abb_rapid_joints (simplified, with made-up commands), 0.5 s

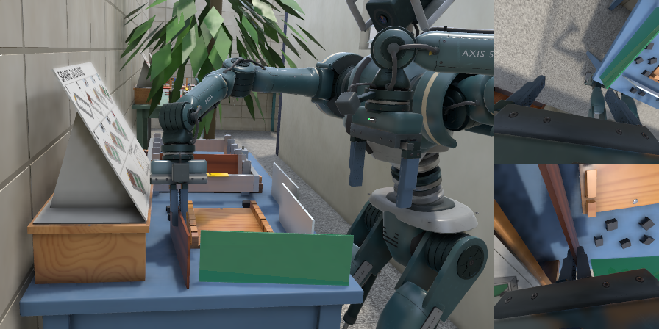R joints 94 2 -112 55 -65 62 143, 569 42 80, 3 26 -96, -99 12 0, 4. L joints -13 105 24 122 108 -91 37, 338 362 224, 0 1 -100, 0 -100 -1, 110. Torso joints 366. Base. Camera 800 956 417, -37 -90 -22, -93 37 5
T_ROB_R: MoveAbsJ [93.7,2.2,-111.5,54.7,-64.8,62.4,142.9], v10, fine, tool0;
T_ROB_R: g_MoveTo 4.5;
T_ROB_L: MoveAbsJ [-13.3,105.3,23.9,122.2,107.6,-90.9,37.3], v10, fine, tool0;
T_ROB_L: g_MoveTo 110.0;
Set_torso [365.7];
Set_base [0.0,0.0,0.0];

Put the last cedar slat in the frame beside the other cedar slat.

T_ROB_R: MoveAbsJ [98.5,3.1,-109.5,56.3,-63.0,66.6,144.0], v100, fine, tool0;
T_ROB_R: g_MoveTo 0.4;
T_ROB_L: MoveAbsJ [-13.3,105.3,23.9,122.3,107.5,-91.0,37.3], v10, fine, tool0;
Set_base [-0.1,0.0,0.0];
